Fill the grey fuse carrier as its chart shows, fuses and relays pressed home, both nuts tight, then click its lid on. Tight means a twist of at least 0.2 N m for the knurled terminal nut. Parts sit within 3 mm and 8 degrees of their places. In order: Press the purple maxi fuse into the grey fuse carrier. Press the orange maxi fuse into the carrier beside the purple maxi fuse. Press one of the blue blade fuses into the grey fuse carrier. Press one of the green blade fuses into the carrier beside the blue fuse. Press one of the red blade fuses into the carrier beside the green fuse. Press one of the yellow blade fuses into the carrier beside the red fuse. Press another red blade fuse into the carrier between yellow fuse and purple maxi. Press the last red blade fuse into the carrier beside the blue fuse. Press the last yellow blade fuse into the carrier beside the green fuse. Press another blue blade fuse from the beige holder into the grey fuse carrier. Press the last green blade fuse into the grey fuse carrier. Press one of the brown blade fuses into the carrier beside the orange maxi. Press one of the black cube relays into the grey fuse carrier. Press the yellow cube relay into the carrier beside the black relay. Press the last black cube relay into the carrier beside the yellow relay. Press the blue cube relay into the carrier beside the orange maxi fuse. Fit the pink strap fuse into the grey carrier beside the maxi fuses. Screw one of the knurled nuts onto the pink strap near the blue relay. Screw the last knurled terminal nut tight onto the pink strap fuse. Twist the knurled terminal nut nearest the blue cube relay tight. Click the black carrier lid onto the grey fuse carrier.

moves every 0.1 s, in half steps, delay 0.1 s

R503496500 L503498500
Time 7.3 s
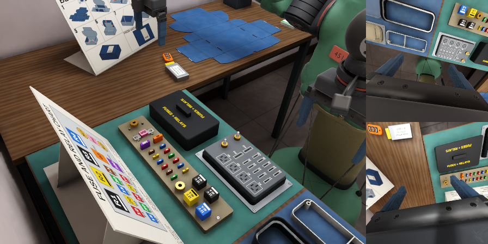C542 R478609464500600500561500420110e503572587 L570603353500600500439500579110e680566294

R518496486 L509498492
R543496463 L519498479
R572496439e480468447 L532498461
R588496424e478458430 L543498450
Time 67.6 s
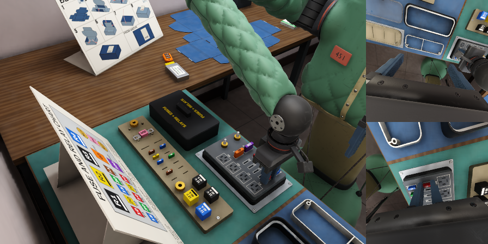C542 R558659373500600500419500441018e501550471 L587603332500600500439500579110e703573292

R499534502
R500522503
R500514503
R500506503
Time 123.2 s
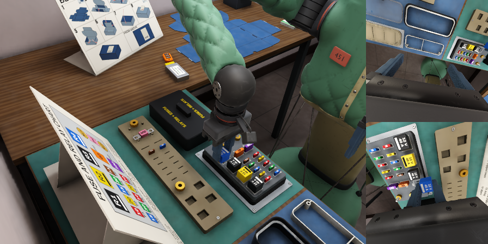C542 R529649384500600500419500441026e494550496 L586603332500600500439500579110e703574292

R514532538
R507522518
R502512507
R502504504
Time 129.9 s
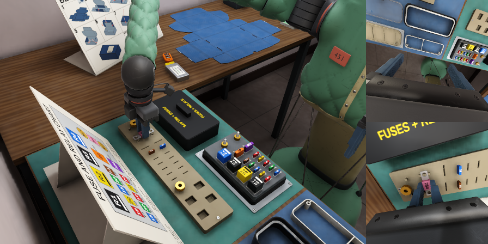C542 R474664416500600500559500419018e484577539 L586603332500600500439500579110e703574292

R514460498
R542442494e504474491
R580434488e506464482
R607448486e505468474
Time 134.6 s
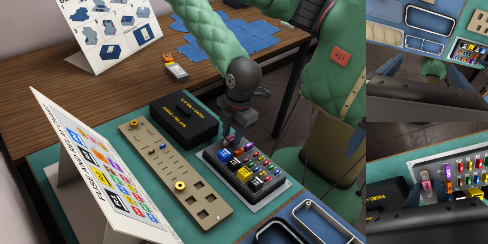C542 R538658406500600500559500419034e486564515 L586603332500600500439500579110e703574292

R452462451500476500500e501500476
R429462428500466500500e500504460
R414470412500456500500e498516446
R409486408500454500500e497528438
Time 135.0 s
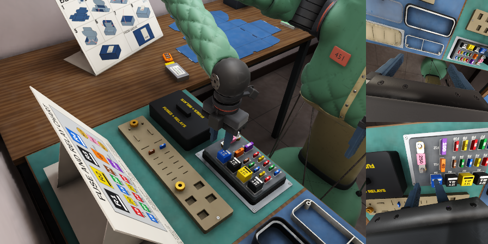C542 R526651394500600500574500433034e487563510 L586603332500600500439500579110e703574292

R408496407499456502500e498534430
R421504419497460500500e500532434
R431512429497464500500
R449530451499474502500
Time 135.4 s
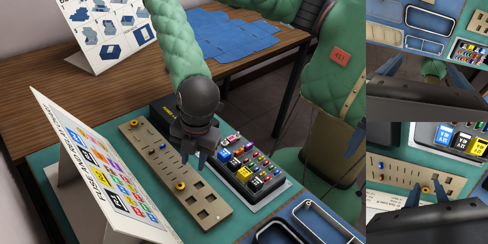C542 R507651375501600500591499459034e487568498 L586603332500600500439500579110e703574292

R467544467499484502500
R485548486
R496540499499498502500
R500526503
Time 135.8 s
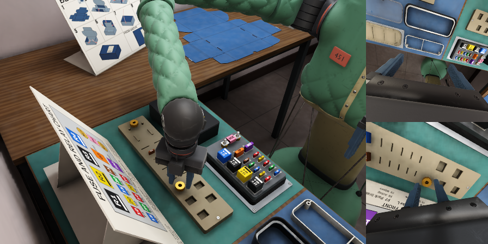C542 R501661368500600500595500469034e486575491 L586603332500600500439500579110e703574292

R502512501
R500502503
R500500503
hold
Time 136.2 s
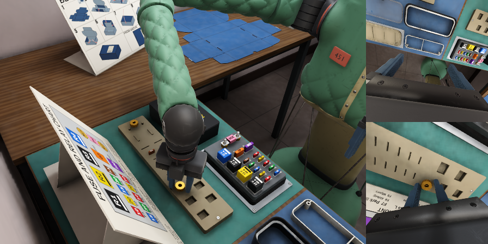C542 R501664368500600500595500469034e486578490 L586603332500600500439500579110e703574292

hold
R500496503500500500484
hold
hold
hold
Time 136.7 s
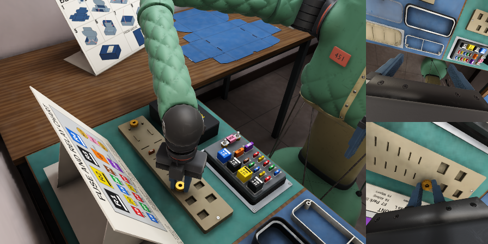C542 R501664368500600500595500469024e486578490 L586603332500600500439500579110e703574292

hold
R500498503500500500492
R504494505
R521472526500492500500e500490510
R544446548500482500500e500472533
R564430571500472500500e498468552
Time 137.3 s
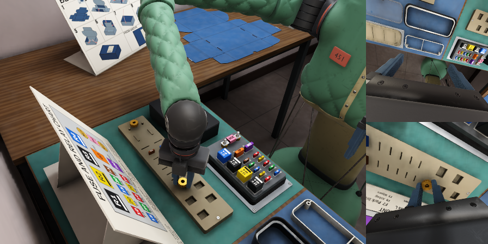C542 R504660372500600500596500473023e486576492 L586603332500600500439500579110e703574292

R579434585500468500500e498472559
R582458587500468500500e498484556
R579480585501466498500e497494550
R572496580502468497500e496504542
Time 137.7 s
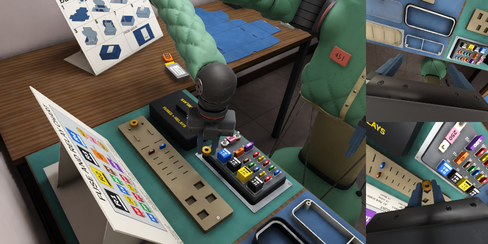C542 R521649389499600499600501496023e486568506 L587603332500600500439500579110e703574292

R563500568501474498500e496506532
R547506551501482498500e495510519
R530506533501488498500e497510508
R515508517
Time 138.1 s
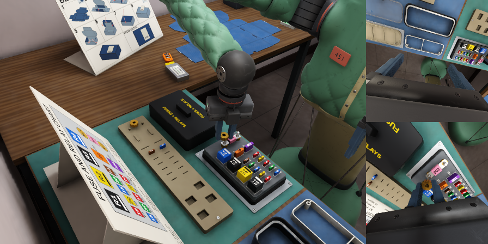C542 R532650401500600500599500513023e485568515 L586603332500600500439500579110e703574292

R505506506500498500500
R500504503
hold
hold
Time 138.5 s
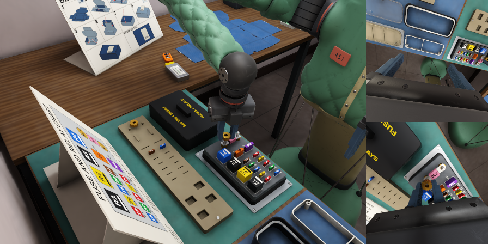C542 R533652402500600500599500515023e485569516 L586603332500600500439500579110e703574292

hold
R500498503
R500502503
R500508503
R502510501
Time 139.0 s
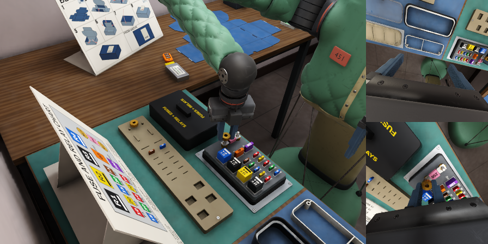C542 R533652402500600500599500515023e485569516 L586603332500600500439500579110e703574292

R502510501
R500510503500504500500
R500506503500532500500
R499500502499564502500e502494491
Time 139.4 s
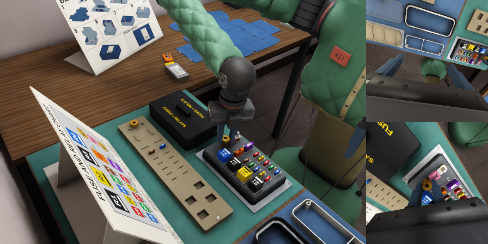C542 R533655402500600500599500510023e484571515 L586603332500600500439500579110e703574292

R499500502499586502500
R499498502500602500500e504486491
R499498502500606500500
R499498502499608502500e505484494
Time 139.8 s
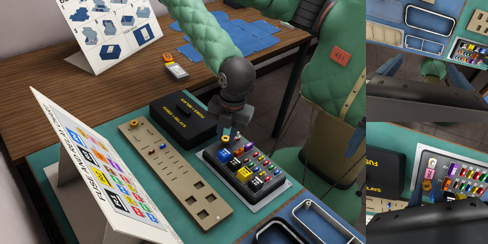C542 R533655403500600500585500447023e485568515 L586603332500600500439500579110e703574292

R499498504499612502500
R499498504500610500500e507480490
R499498504500608500500
R500498503502612501500e507478488
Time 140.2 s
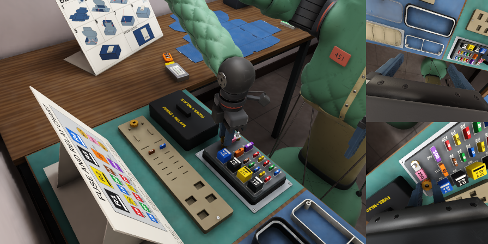C542 R533655403500600500520500402023e487563514 L586603332500600500439500579110e703574292

R500498503502616501500
R500498503500614500500e510478487
R500496503500614500500
R500496503502616501500e511476483
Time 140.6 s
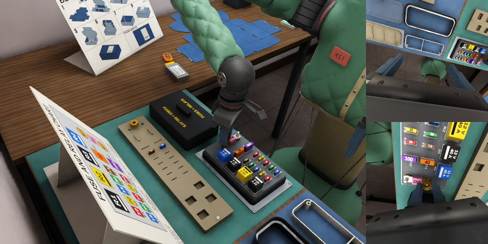C542 R533655403500600500440500420023e489558513 L586603332500600500439500579110e703574292

R500496503502614501500
R500496503500614500500e512474484
R500496503500614500500
R500496503500612500500e516470482
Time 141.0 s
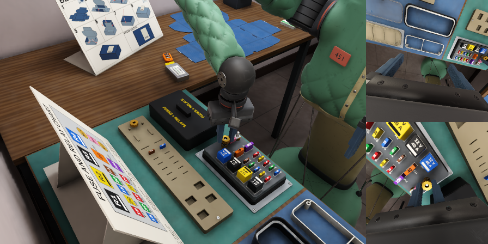C542 R533655403500600500400500493023e491551512 L586603332500600500439500579110e703574292

R500496503500614500500
R500496503500616500500
R500496503500612500500e520466477
R502496501502614501500
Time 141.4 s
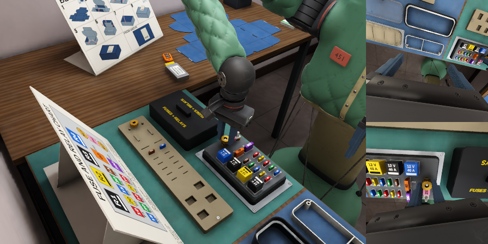C542 R534655403501600500429501570023e495544510 L586603332500600500439500579110e703574292

R500496500502614501500
R500496500500614500500e525464474
R499496502499614502500
R499496502502610501500
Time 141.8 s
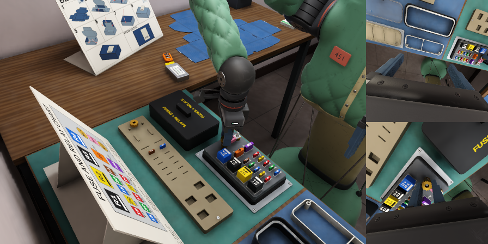C542 R534655403501600500506500600023e501535506 L586603332500600500439500579110e703574292

R499496502502606501500
R499496502502576501500e527470471
R499496502500532500500
R499496502500508500500
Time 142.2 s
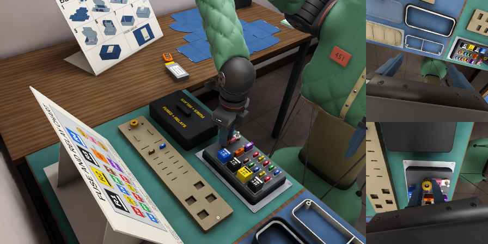C542 R534655403500600500564500577023e508526502 L586603332500600500439500579110e703574292

hold
R499496502500500500510
R499496502500480500506e476530502
R500496503500448500500e437586527
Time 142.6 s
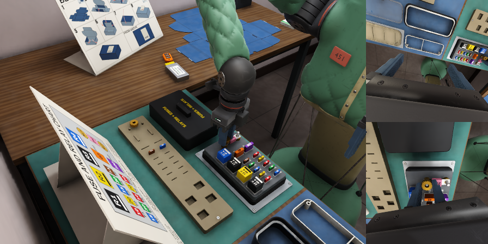C542 R533655402500600500565500576033e508525502 L586603332500600500439500579110e703574292

R501498506500418500500e425610536
R498498506500398500500
R500496503500390500500
R503494502500386500500e475546503
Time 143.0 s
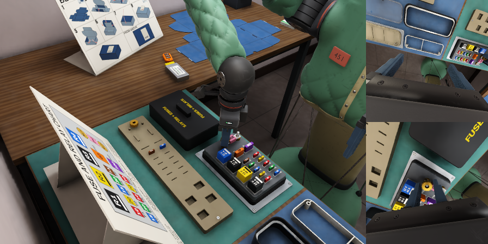C542 R533655403500600500507500600029e497541509 L586603332500600500439500579110e703574292

R502496501500388500500
R500496503498388499500e479542504
R499498504498390499500
R499498504498388499500e483538502
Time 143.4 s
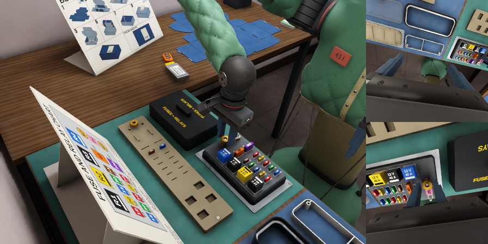C542 R533654403500600500431500572029e493549511 L587603332500600500439500579110e703574292

R500498503500390500500
R502496501500390500500e486532499
R502496501500390500500
R500496503500388500500e487532500
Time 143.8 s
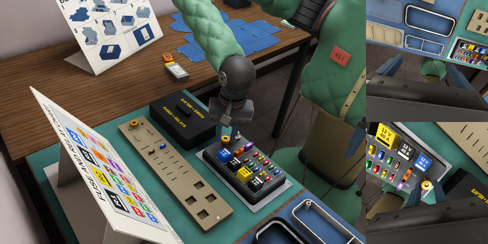C542 R533654403500600501400500498029e490555513 L586603332500600500439500579110e703574292

R499498504500390500500
R502498501498390499500e488532499
R502498501498390499500
R499496502500390500500e491528496
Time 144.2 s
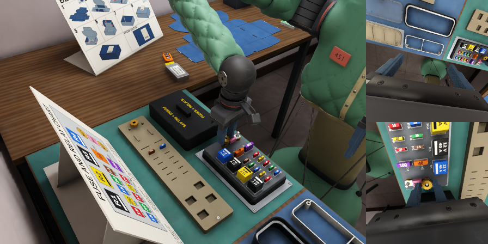C542 R533654403500600500433500425029e487561514 L586603332500600500439500579110e703574292

R499498502500388500500
R502498501500388500500e491526496
R500500503500388500500
R500498503500390500500e494524495
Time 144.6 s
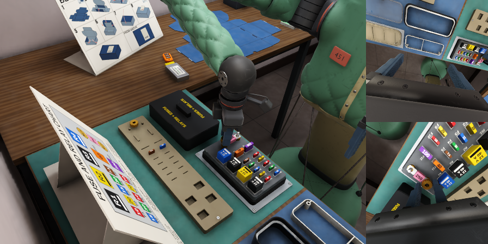C542 R533654403500600500510500400029e486566515 L586603332500600500439500579110e703574292

R500498503500388500500
R502498501500390500500e494524495
R502498501500388500500
R502498501500392500500e494522495
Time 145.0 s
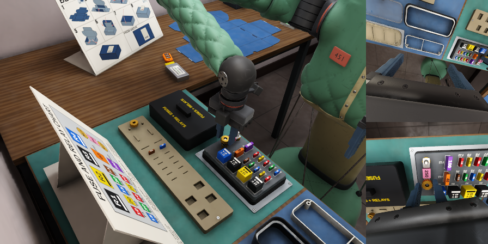C542 R533654403500600500580500440029e484571516 L586603332500600500439500579110e703574292

R500500503500398500500
R500498503500424500500
R500498503500466500500
hold
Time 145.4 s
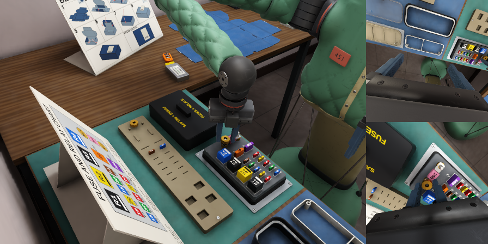C542 R533655403500600500600500499029e483574516 L586603332500600500439500579110e703574292

hold
R500498503500532500489e500496493
R500498503500566500500
R500496503500588500500e502490494
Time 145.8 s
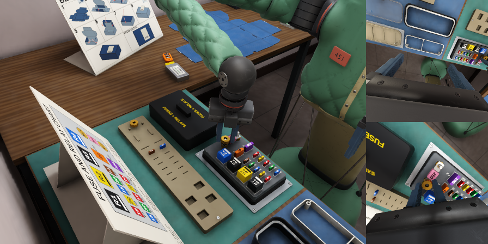C542 R533655403500600500599500483024e483574516 L586603332500600500439500579110e703574292

R500496503500600500500
R500496503500608500500e504486491
R500496503500610500492
R500496503500610500500e504484491
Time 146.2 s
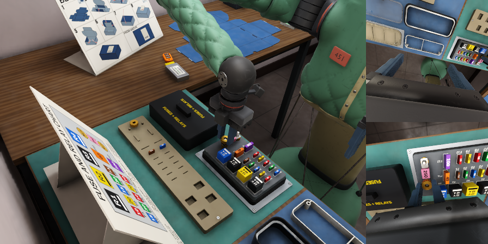C542 R533655403500600500560500420023e484570515 L586603332500600500439500579110e703574292

R500496503500610500500
R500496503500610500500e507484488
R500496503500610500500
R500496503502610501500e507482488
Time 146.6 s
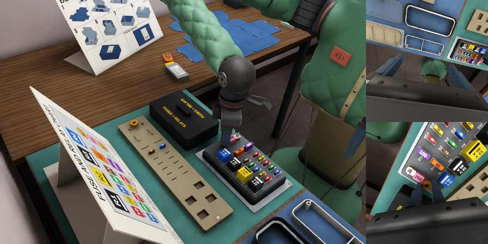C542 R533655403500600500482500402023e486566515 L586603332500600500439500579110e703574292

R500496503502612501500
R500496503500612500500e507480488
R500496503500610500500
R500496503500610500500e510476487
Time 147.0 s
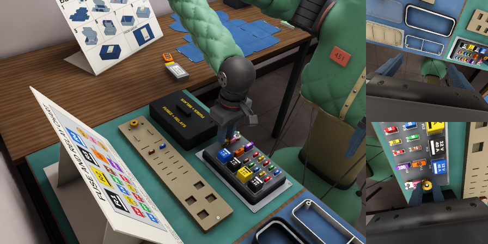C542 R533655403500600500416500446023e487561514 L586603332500600500439500579110e703574292

R500496503500610500500
R500496503502610501500
R500496503500610500500e511476486
R500496503500610500500
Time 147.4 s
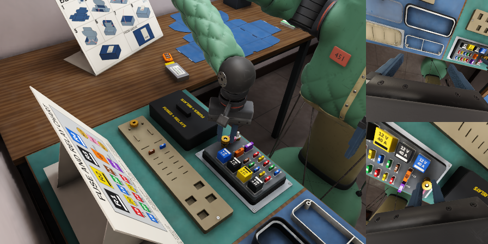C542 R533655403501600500403500526023e489556513 L586603332500600500439500579110e703574292

R500496503502610501500
R500496503502608501500e513476480
R500496503502610501500
R500496503502610501500e516470479
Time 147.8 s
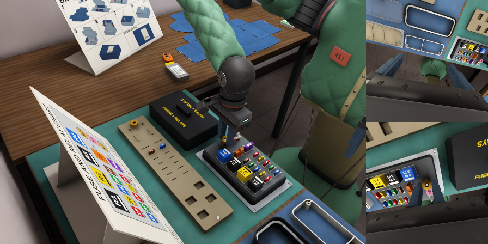C542 R533655403501600500453500588023e492549512 L586603332500600500439500579110e703574292

R499496502502612501500
R499496502502612501500e521466476
R499496502502610501500
R499496502502598501500
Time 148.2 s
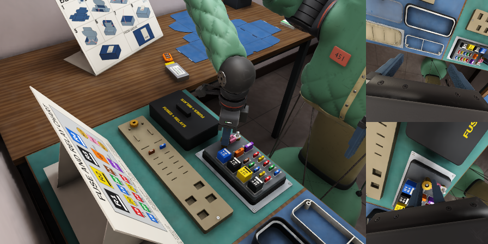C542 R533655403500600500533500595023e496542509 L586603332500600500439500579110e703574292

R499496502500560500500
R499496502500522500500
hold
hold
